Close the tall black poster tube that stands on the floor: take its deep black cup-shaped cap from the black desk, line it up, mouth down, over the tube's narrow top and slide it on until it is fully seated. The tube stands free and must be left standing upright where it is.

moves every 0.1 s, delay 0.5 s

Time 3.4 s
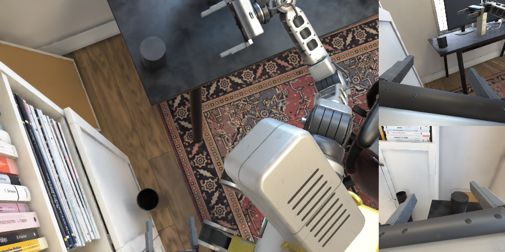C579 R516749365410507457457474586110e606772335 L488766243491507599591541506110e554778153

hold
R495503500500503497500
R488508501499507492500
R482512501498511488500
R480513501497512486500
R481513501497512486500
R482514501498512487500
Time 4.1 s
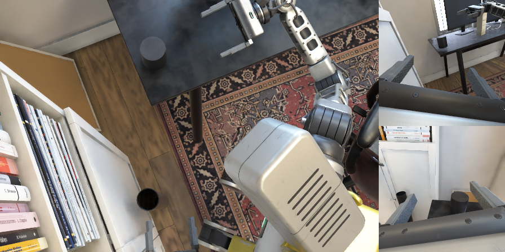C579 R515750365409508459458475587110e606772335 L488766243491507599591541506110e554778153

R482514501498512487500
R482513501498512487500
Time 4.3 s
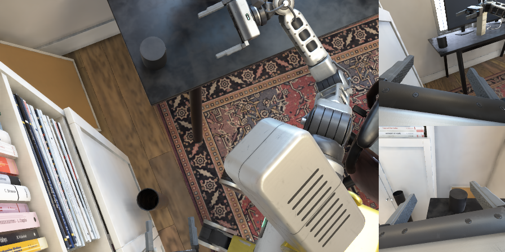C579 R512752365408516465463480591110e607771335 L488766243490507599591541506110e554778153

R482513500498512487500
R482513500498512486500
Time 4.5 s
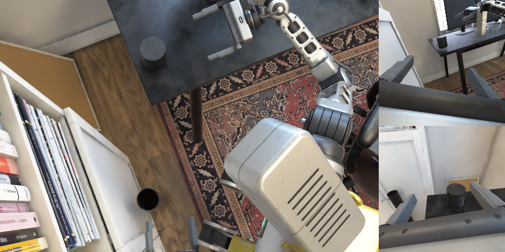C579 R507755365407525473469486594110e609769337 L488767243490507599591541506110e554778153

R482513501498512486500
R483512501498512487500
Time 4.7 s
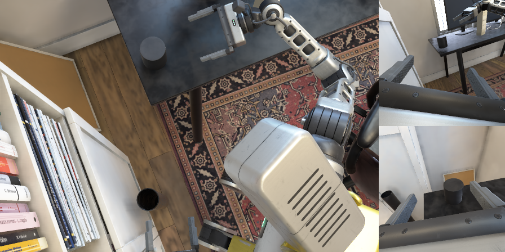C579 R503758366408533481476490597110e610766339 L488767243490507599591541506110e554778153

R484513500497513487500
R484513500497513487500
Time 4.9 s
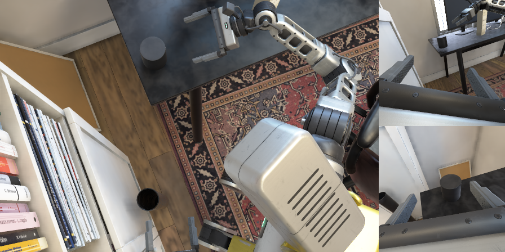C579 R499761366410542488484493598110e610763342 L488767243490507599591541506110e554778153

R484512501498512487500
R486511501498511488500
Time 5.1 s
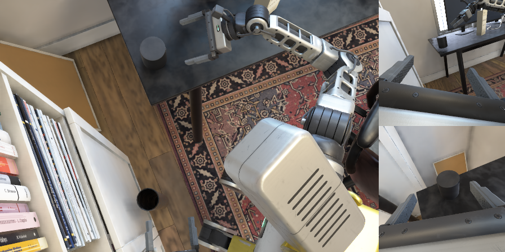C579 R495764366414551495492496600110e608758347 L488767243490507599591541506110e554778153

R491507501498508492500
R496503500
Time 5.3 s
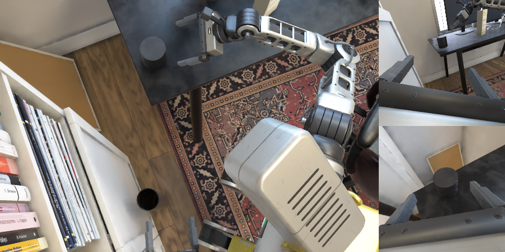C579 R492767366419559502501498600110e604755352 L488766243490507599591541506110e554778153

hold
hold
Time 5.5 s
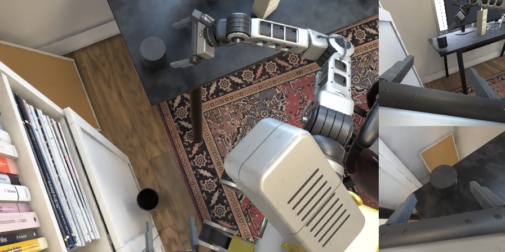C579 R488769366426567508510499600110e598753355 L488767243490507599591541506110e554778153

R499501500
R493507500
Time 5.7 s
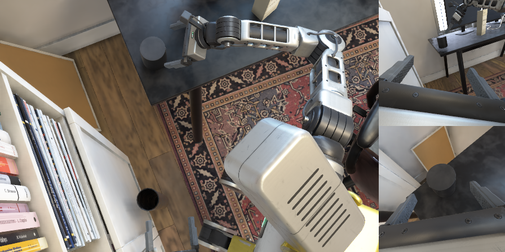C579 R486771366431571511516500599110e593753357 L488767243490507599591541506110e554778153

R486514502
R479521503
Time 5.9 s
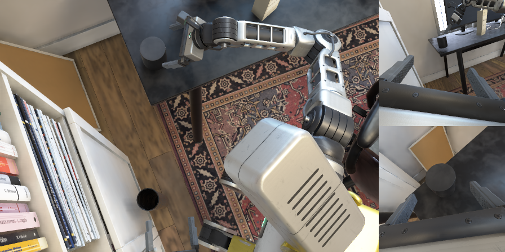C579 R486771366431572512517500599110e593753357 L488766243490507599591541506110e554778153

R475525503
R475526503
R477524503
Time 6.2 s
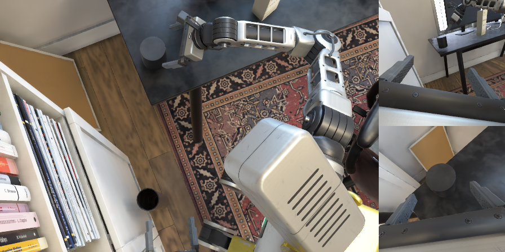C579 R486772366431572511517500599110e592754356 L488766243490507599591541506110e554778153

R482519503
R487513502
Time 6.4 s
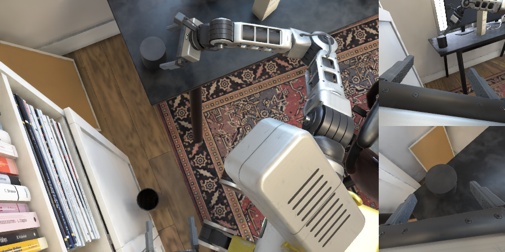C579 R482775367431572511517500599110e588757355 L488767243490507599591541506110e554778153

R493507501
hold
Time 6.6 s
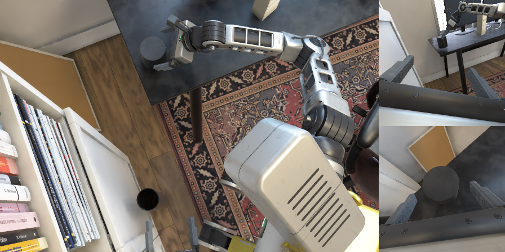C579 R476781368431572511516500599110e582760354 L488767243490507599591541506110e554778153

hold
R500500500500500500460
